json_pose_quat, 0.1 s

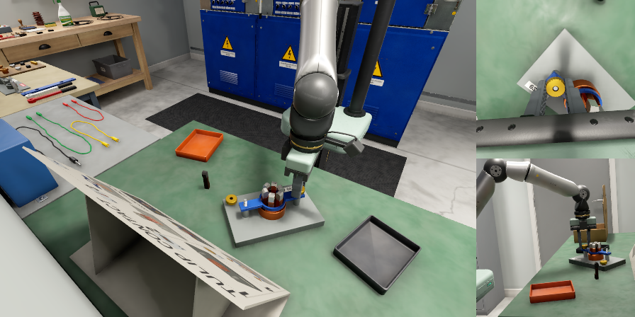R 585 192 76, 0 0 -100, 99 16 0, 25. Camera 993 332 486, -63 -48 -62, -59 80 -2
{"arm": {"position": [0.585, 0.192, 0.076], "rotation": [0.000, -0.648, -0.761, 0.000], "gripper": 0.025}}

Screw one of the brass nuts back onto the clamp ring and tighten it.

{"arm": {"position": [0.585, 0.193, 0.076], "rotation": [0.000, -0.790, -0.613, 0.000], "gripper": 0.000}}
